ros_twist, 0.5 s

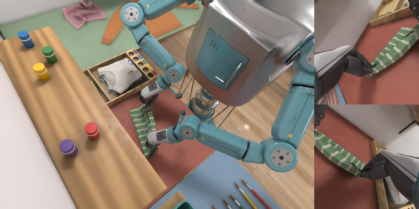R 382 -109 71, 1 -1 -100, 90 -43 2, 0, tips 15 40 125, 21 50 125, 6 50 126. L 480 73 68, 0 -1 -100, -86 51 0, 0, tips 14 -39 125, 22 -51 126, 5 -51 126. Base. Camera 715 248 866, -39 -35 -85, -79 61 11

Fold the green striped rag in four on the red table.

right_twist: {linear: {x: 0.034, y: -0.008, z: 0.062}, angular: {x: 0.00, y: 0.01, z: 0.03}}
right_gripper: {position: 0.000}
right_thumb: {thumb_x: 0.000, thumb_y: 0.000, thumb_z: 0.000}
right_index: {index_x: 0.000, index_y: 0.000, index_z: 0.000}
right_middle: {middle_x: 0.000, middle_y: 0.000, middle_z: 0.000}
left_twist: {linear: {x: 0.018, y: 0.000, z: 0.061}, angular: {x: 0.01, y: 0.01, z: 0.15}}
left_gripper: {position: 0.000}
left_thumb: {thumb_x: 0.000, thumb_y: 0.000, thumb_z: 0.000}
left_index: {index_x: 0.000, index_y: 0.000, index_z: 0.000}
left_middle: {middle_x: 0.000, middle_y: 0.000, middle_z: 0.000}
cmd_vel: {linear: {x: 0.000, y: 0.000}, angular: {z: 0.000}}
